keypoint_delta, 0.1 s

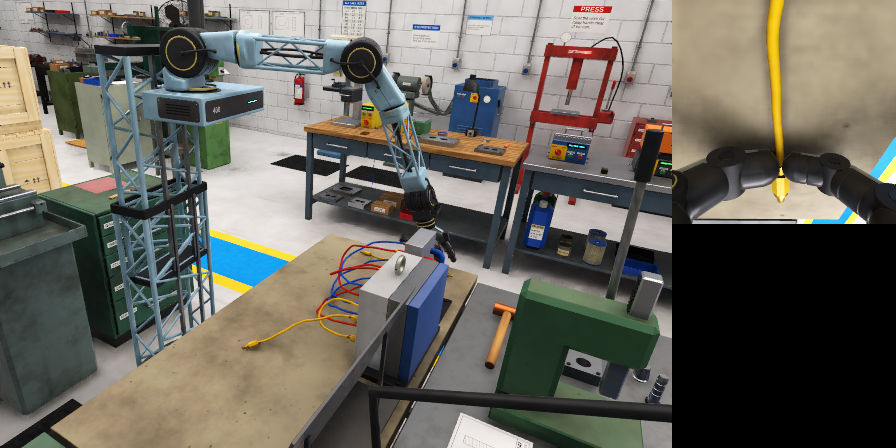R 386 740 1319, 33 94 -9, 42 -6 91, 1, tips 0 -16 157, 30 108 170, 0 9 160, -30 107 170. Base. Camera 746, 2 40 92, 100 -5 0

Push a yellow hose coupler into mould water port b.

R494471505502499504498499496t500508496i500494504m500487492r500493504 B500500500
